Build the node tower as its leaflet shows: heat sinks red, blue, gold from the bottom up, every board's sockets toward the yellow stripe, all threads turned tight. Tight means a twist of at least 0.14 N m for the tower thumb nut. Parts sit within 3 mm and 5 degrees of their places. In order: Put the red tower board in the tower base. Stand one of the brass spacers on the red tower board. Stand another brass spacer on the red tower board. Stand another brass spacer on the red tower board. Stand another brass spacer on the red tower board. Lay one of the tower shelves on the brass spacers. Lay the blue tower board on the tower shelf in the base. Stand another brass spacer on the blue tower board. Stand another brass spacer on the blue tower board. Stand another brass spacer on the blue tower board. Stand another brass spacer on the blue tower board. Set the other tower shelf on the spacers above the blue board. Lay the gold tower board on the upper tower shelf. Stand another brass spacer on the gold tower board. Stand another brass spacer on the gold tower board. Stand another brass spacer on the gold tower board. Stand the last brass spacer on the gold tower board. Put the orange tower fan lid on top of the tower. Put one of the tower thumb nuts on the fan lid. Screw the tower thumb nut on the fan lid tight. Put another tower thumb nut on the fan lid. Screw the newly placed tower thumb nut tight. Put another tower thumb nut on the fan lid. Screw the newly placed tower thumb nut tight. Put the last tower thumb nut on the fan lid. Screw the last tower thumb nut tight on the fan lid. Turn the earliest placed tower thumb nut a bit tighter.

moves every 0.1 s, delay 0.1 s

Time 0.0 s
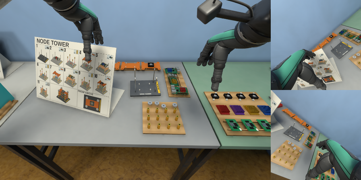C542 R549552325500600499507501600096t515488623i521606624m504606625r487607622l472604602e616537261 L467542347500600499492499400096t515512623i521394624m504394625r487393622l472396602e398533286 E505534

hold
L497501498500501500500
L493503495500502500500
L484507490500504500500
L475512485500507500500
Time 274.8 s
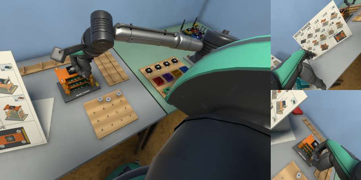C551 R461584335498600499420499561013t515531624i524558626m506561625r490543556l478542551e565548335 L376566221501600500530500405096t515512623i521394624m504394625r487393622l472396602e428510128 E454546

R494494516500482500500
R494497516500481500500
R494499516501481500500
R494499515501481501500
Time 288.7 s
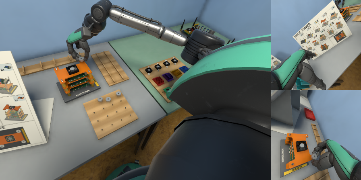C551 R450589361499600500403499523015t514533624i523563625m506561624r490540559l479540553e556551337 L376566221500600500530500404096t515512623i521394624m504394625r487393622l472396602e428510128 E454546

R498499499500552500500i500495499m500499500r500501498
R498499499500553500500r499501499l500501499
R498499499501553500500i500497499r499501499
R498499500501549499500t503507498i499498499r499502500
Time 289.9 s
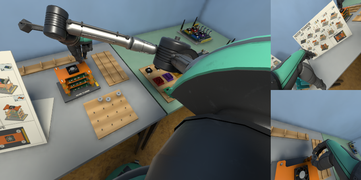C551 R450589361500600502502498600015t515532624i524562625m506562625r490542559l478540554e534558336 L376566221500600500530500405096t515512623i521394624m504394625r487393622l472396602e428510128 E454546

R501497501500459500500t499499500i500501500m500501500
R502496501499452500500t499499500i500503500m500502500
R502496501499448500500t499498500i500504500m500503500
R502497501500447500500t499496500i500505500m500505500l500500501e532485499
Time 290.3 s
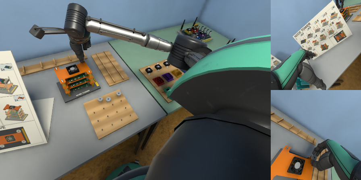C551 R450589361500600502458499591018t515529625i523562625m506563625r490542559l478541553e547555337 L376566221501600500530500404096t515512623i521394624m504394625r487393622l472396602e428510128 E454546

R501498501500448501500t500496500r500500502l500498503
R501499501499449501500r500500504
R500500501499449501500i500501500l500500502
R500499501499450501500r500500503l501500502
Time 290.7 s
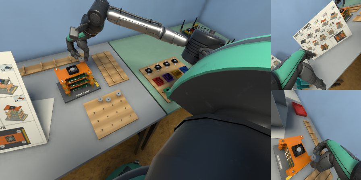C551 R450588361499600501404499528027t515525625i523567625m506568625r490541561l478539555e556550337 L376566221500600500530500405096t515512623i521394624m504394625r487393622l472396602e428510128 E454546

R500500501499449500500r500500502
R499502500499448500500r500500502
R499502500499447501500r500500502l500500502
R499503500500447500500
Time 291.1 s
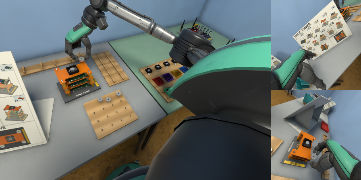C551 R450588362499600499411498455028t515525625i523568625m506568625r490541564l479539557e544552338 L376566221500600500530500404096t515512623i521394624m504394625r487393622l472396602e428510128 E454546

R499503499500451500500r500499501l500500502
R499502499500456500500r500499501
R500501500500469499500
R501500500501486499500
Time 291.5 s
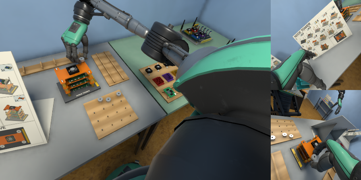C551 R450589362498600497462497408028t515525625i523568625m506568625r490541566l478539559e521548337 L376566221500600500530500405096t515512623i521394624m504394625r487393622l472396602e428510128 E454546

R501500500
hold
hold
hold
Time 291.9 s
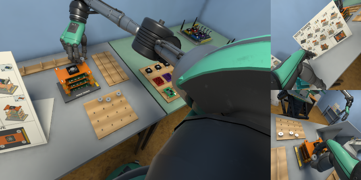C551 R450589362499600498474497404028t515525625i523568625m506568625r490540566l478539560e516546336 L376566221500600500530500405096t515512623i521394624m504394625r487393622l472396602e428510128 E454546

Rt500505500i500497500m500497500
R500500500t500507500i500495500m500495500
R501500501500501500500i500495500
R501500501500503500500t500502499i500499500m501500500
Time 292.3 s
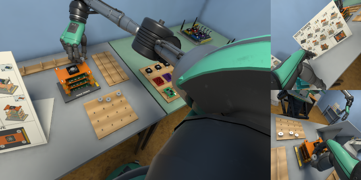C551 R450589362500600498474498404022t515529625i523565625m506566625r490540566l478539560e516546336 L376566221501600500530500405096t515512623i521394624m504394625r487393622l472396602e428510128 E454546

R501500500500516500500t501505498i500498499m500499499r500500499l501500499
R501500500500531500500t501509497i500496498m500497498r500500497l501500497e540512508
R501499500500543500500t501511497i499495498m500495498
R501499500500550500500i499495499r500500497l501500497
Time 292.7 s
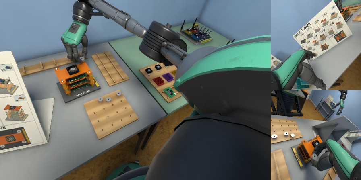C551 R450590362500600498458498409017t514532624i524563625m506564625r490540565l479539559e525549337 L376566221501600500530500404096t515512623i521394624m504394625r487393622l472396602e428510128 E454546

R501498499500552500500t502509498r500500497l501500498
R501498499501553501500t503509498l500500498e553499498
R500498499501552501500r500500497l500500498
R500498499500551501500l500500498
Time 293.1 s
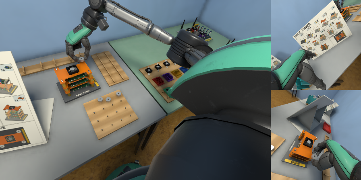C551 R450590362500600499405500468015t514533624i524563625m507563624r490540561l479539555e547552338 L376566221501600500530500404096t515512623i521394624m504394625r487393622l472396602e428510128 E454546

R499499499500550501500t502510497i499494498r500501497l500501498e518500496
R499499499500550501500
R499499499500551501500
R498499499501553500500t503509498i499495499m500498500r500501498l500501498
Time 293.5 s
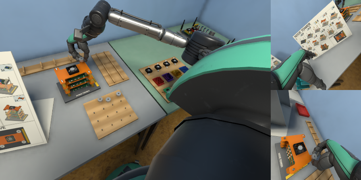C551 R450590361499600500408499540015t514533624i524563625m506562624r490541558l479540553e556552336 L376566221500600500530500405096t515512623i521394624m504394625r487393622l472396602e427510128 E454546

R498499500501553500500
R498499500500553500500
R498499500500549500500i499497499r499502499l500501500e456509500
R498499500500543499500t503508498m500499500
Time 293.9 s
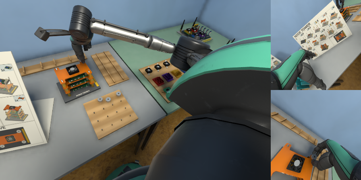C551 R450590361499600501461499592015t514532624i523562625m507562625r490542556l478541551e545557336 L376566221500600500530500404096t515512623i521394624m504394625r487393622l472396602e427510128 E454546

R499499500500528499500t503507498i500499499m500500499r500501501l500500501
Rt503506499i500499500r500499502l501499501
Rl501499502
Rt502508498i500498500m499497500
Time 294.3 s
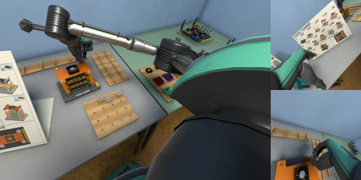C551 R450589361499600502502498600016t515532624i523562625m507563625r490543557l478542552e534558336 L376566221500600500530500404096t515512623i521394624m504394625r487393622l472396602e428510128 E454546

Rt502507498l500500501
R500500501500488499500t500503499i500499500m500499500l500500499
R500498501500471499500t500499500i500501500m501501499l500500499
R501497501500458500500t500499500i500502500m501502499
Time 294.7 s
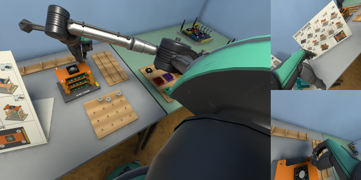C551 R450589361500600502495498600015t515532625i524561625m506563625r490542558l478541553e536558336 L376566221501600500530500405096t515512623i521394624m504394625r487393622l472396602e428510128 E454546

R502496501500451500500t499498500i500503500m500503500e543485503
R503497501500448500500i500503500m500503500
R502497501499447500500t499497500i500504500m500504500
R501498501499448500500t500496500m500502500r500500501l500500501
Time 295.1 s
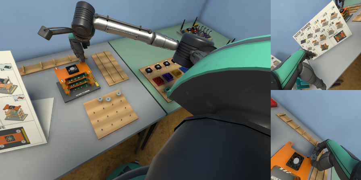C551 R450588361500600501434499575021t515529625i524564625m506566624r490542558l478541552e551553337 L376566221501600500530500404096t515512623i521394624m504394625r487393622l472396602e428510128 E454546

R500498501499449501500r500498503
R500499501499449501500i500501500m500500501r500497504l501498505
R500499501499449501500i500501500r500498504
R499500500499449501500r500500502l500500503
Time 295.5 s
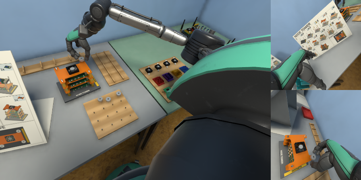C551 R451588361500600500401500510027t515525625i524567625m507568625r490540560l478540554e555551337 L376566221500600500530500404096t515512623i521394624m504394625r487393622l472396602e428510128 E454546

R499501500499448501500r500500502l500500503
R499502500499447501500r500500502l500500502
R499503500499447500500r500500502
R499503500500451500500l501500501
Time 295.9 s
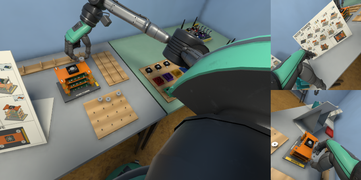C551 R450588362499600498421498439028t515525625i524568625m507568625r490539564l478539558e538552338 L376566221500600500530500404096t515512623i521394624m504394625r487393622l472396602e428510128 E454546

R499502499500456500500r500501501
R500501499500469500500r500501501
R501500500501486499500
Rr500500501
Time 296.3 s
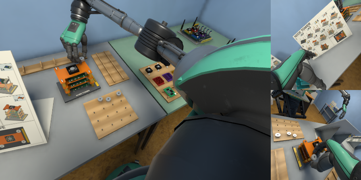C551 R450589361499600496471496404028t515525625i524568625m507568625r490540565l479539559e517547336 L376566221500600500530500405096t515512623i521394624m504394625r487393622l472396602e428510128 E454546

hold
R500500500
hold
Rt500505500i500497500m500497500
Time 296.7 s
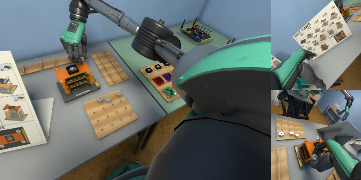C551 R450589362500600497474498404028t515525625i524568625m507568625r490540566l479539559e516546336 L376566221500600500530500404096t515512623i521394624m504394625r487393622l472396602e428510128 E454546

Rt500507500i500495500m500495500
R500500500m500495500
R500500500500501500500t500502499i500499500m500499500
R500500500500504500500t500506498i500497499m500497499r500500499l500500499
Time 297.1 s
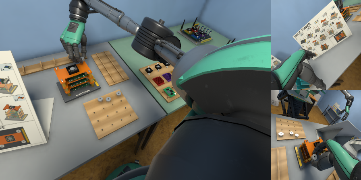C551 R450589362500600498474498404018t515531625i524564625m507563625r490540566l479539559e516546336 L376566221500600500530500404096t515512623i521394624m504394625r487393622l472396602e428510128 E454546

R500500500500518500500t501510497i499496499m499496498r500500497l500500497e524506505
R501500500500532500500t501511497i499495499m499495498
R502499500500543500500i499495499r500500497
R501499500501550500500r500500497l501501498
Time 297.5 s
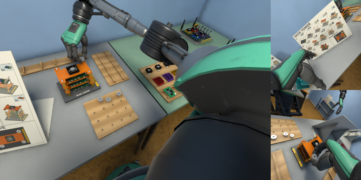C551 R450590362500600498451498413014t514533624i523563625m506561624r490540564l479539557e525549337 L376566221501600500530500404096t515512623i521394624m504394625r487393622l472396602e428510128 E454546

R501499500501553501500l501501498
R501498500501553501500r500500497l501501498e552499498
R500499499500551501500r500500497l500500498
R500499499500550501500t502508498l500500498
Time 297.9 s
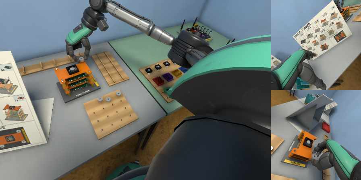C551 R450589362499600500405499470014t514533624i524563625m506561624r490540561l479540555e548553338 L376566221501600500530500404096t515512623i521394624m504394625r487393622l472396602e428510128 E454546

R499499499500550501500t502507498m500498499r500501497l500500498
R499499499500551501500l500501498
R499499499500552500500i499496499
R498499500500552500500m500499500r499502499
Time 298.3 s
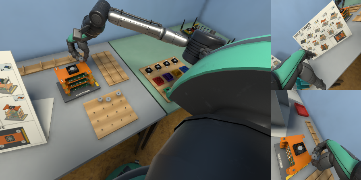C551 R450589361499600500409499542014t514533624i524563625m506561624r490541557l479541552e556551337 L376566221500600500530500404096t515512623i521394624m504394625r487393622l472396602e428510128 E454546

R498499500500553500500t503507498
R498499500501553500500i500497499e459511501
R498499500501549499500
R498499500500542499500i500498499
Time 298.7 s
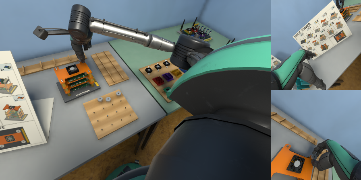C551 R450589361499600501463499593015t514532624i523562625m506561624r490542556l478541551e545555337 L376566221500600500530500404096t515512623i521394624m504394625r487393622l472396602e428510128 E454546

R498499499500526499500
R499499500500510499500
Rt504509498i499497499
Rt504510498m501498499
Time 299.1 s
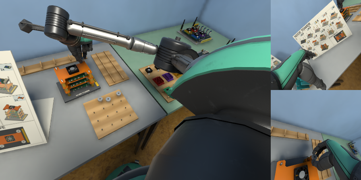C551 R450589361500600502502498600015t513532624i524562625m506561625r490542556l478541551e534558336 L376566221500600500530500404096t515512623i521394624m504394625r487393622l472396602e428510128 E454546

R499500500499499499500t504508498m500498499
R499499500499486499500t501503500i500499500m500499500
R500497501499470499500t500499500i501500500m499500500
R500496501499457500500t500498500i500501500m500501500e539487504
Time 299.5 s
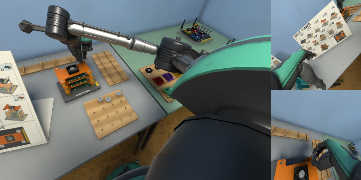C551 R450589361500600502495498600015t514532624i523562625m506561625r490542556l478541551e536557336 L376566221500600500530500405096t515512623i521394624m504394625r487393622l472396602e428510128 E454546

R501496501499450500500t500498499i500502500m500502500e543484502
R502497500500448500500t500498499i500504500m500503500e539485500
R502498501500448500500t500498500i500504500m500504500
R501499501499448500500t500497500i500502500m500504500r500499502l500499502
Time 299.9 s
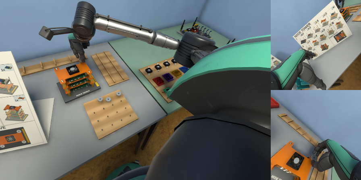C551 R450588361499600501433499574020t514529624i523564625m506563625r490542556l478541551e552552337 L376566221500600500530500405096t515512623i521394624m504394625r487393622l472396602e428510128 E454546

R501498502499449500500i500501500
R501499502499449501500t501499500i500501500r500499506l500498505
R500500501499449501500m501501500r500499504l500499503
R500501501499449500500
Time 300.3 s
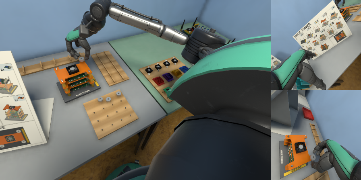C551 R450588361499600501400499508026t514526624i523567625m506567625r490541559l478540554e555550337 L376566221500600500530500404096t515512623i521394624m504394625r487393622l472396602e428510128 E454546

R499501500499448500500r500500502l501500502
R499502500499448500500r500500502
R499503500499448500500r500500502
R499503499500451500500r500500502l500500502
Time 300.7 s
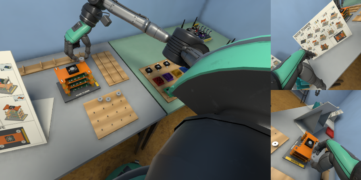C551 R450588362499600498422498438027t515526624i523567625m507568625r490541563l479539557e538552338 L376566221500600500530500404096t515512623i521394624m504394625r487393622l472396602e428510128 E454546

R499502499500456500500r500500502
R500501500500471499500r500500502
R501500500500488499500
R501500500
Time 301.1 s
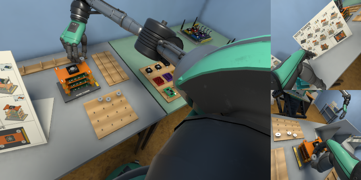C551 R450589362499600497471497404027t515526624i523567625m507568625r490540566l478539559e517547336 L376566221500600500530500405096t515512623i521394624m504394625r487393622l472396602e428510128 E454546

hold
hold
R500500500t500504500i500497500m500496500
hold
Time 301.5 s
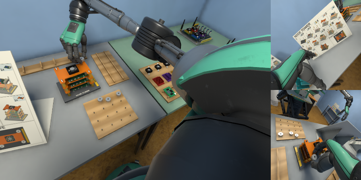C551 R450589362499600497473497404027t515526624i523567625m507568625r490540566l478539559e516546336 L376566221500600500530500404096t515512623i521394624m504394625r487393622l472396602e428510128 E454546

Rt500504500i500497500m500496500
R501500500500501500500t500503500i500497500m500497500
R501500500501512500500t500501500i500501500m499500500
R501500500501526500500t501505499i500499500m500499500r500500499l501500499e535510507
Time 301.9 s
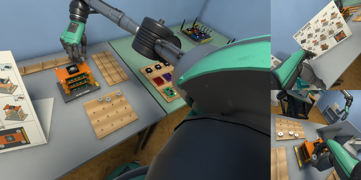C551 R450589362500600497473497404019t515530624i523564625m507563625r490540566l478539559e516546336 L376566221500600500530500404096t515512623i521394624m504394625r487393622l472396602e428510128 E454546

R502499501500539500500t501509497i500497499m500497498r500500497l501500497
R502499501500548500500t501511497i499495499m500495498
R501499500500552500500i499495499r500500497l501500497
R501498499500553501500t502507498i499494499r500500497l501501498e555500499
